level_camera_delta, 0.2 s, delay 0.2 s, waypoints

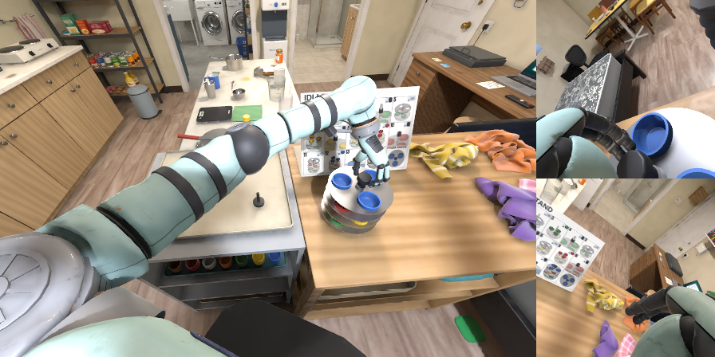R 476 48 126, 0 100 0, 37 0 93, 81, tips 13 -10 103, 18 89 104, 3 89 105. L 245 394 352, 0 100 0, -62 0 78, 35, tips 13 -16 104, 20 -64 105, 5 -64 105. Base. Head 22 45. Camera 578, -2 74 67, 100 2 0

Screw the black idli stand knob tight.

R500500500500500500500 L501500500500436500506t500504500i500498500m500498500 B500500500
